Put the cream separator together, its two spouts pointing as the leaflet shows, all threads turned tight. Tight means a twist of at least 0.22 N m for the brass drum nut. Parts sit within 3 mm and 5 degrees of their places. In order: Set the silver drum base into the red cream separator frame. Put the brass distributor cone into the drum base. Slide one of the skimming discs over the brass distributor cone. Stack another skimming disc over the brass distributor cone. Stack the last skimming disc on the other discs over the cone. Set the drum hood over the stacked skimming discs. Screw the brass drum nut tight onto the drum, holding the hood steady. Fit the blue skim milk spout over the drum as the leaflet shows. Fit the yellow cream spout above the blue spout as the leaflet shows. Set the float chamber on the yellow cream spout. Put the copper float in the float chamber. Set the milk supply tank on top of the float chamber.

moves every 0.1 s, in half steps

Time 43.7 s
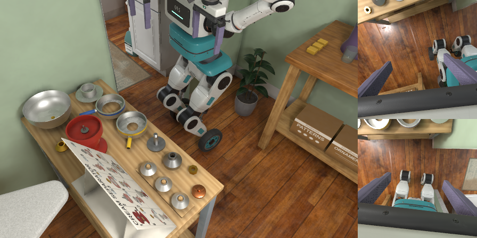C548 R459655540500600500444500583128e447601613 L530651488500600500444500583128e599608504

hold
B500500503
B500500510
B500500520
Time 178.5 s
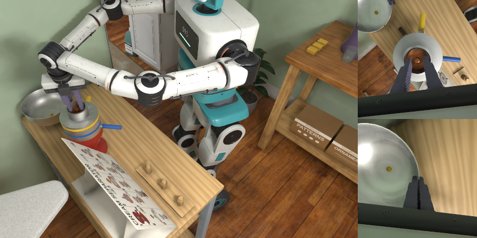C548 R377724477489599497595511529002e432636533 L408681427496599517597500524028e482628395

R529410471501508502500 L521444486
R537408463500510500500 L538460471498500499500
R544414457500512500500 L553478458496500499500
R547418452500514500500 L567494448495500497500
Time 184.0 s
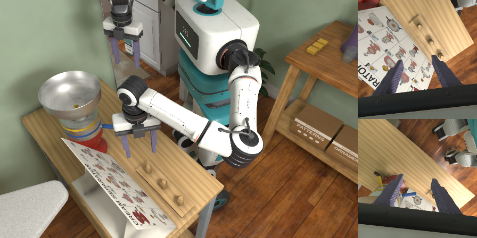C548 R454660465499600500596501472069e440594538 L474680376500600501597500524070e541631347

hold
hold
hold
hold
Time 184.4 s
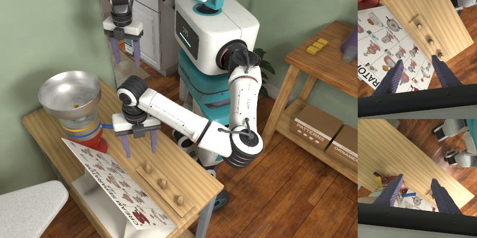C548 R454659465499600500596501472069e440594538 L474680375500600501597500524070e541631347

hold
hold
hold
hold
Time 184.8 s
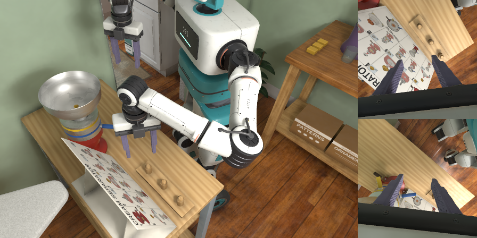C548 R454660465499600500596501472069e440594538 L474680375500600501597500524070e541631347

hold
hold
hold
hold
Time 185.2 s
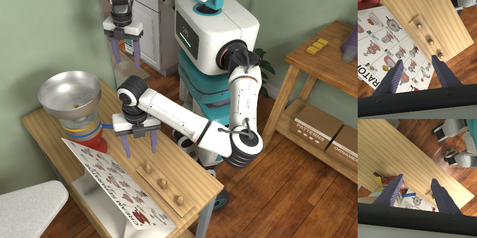C548 R454660465499600500596501472069e440594538 L474680375500600501597500524070e541631347

done
